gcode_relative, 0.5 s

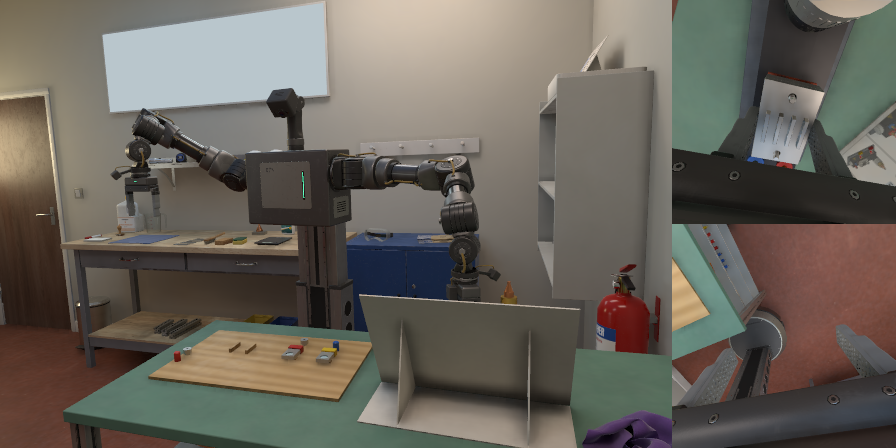R 454 -365 390, 0 0 -100, 0 -100 0, 110. L 381 703 102, 1 0 -100, 87 50 0, 54. Base. Camera 1630 1007 557, -87 -47 -14, -47 88 -4

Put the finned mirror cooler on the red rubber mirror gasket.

T2 G91 G1 X0.0 Y0.0 Z-6.0 A0.0 B0.0 C0.0 S43.8
